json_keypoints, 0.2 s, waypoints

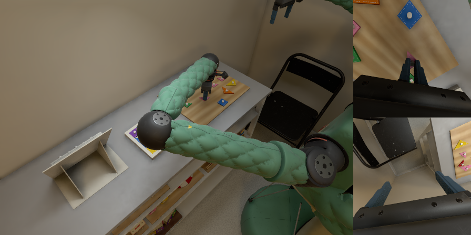R 698 -326 307, 0 0 -100, 0 100 0, 110. L 645 214 67, 0 0 -100, -72 69 0, 10. Camera 5 847 912, 54 -38 -75, -58 -81 -1
{"right": {"points": [697.9, -325.6, 426.5, 697.7, -390.6, 306.6, 697.7, -260.6, 306.5]}, "left": {"points": [644.6, 214.1, 187.5, 633.5, 224.9, 67.5, 655.5, 203.8, 67.5]}}

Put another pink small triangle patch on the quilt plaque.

{"right": {"points": [698.4, -325.2, 426.2, 698.3, -390.4, 306.3, 698.3, -260.4, 306.1]}, "left": {"points": [647.3, 241.1, 192.9, 638.5, 252.7, 73.0, 655.8, 230.0, 72.9]}}
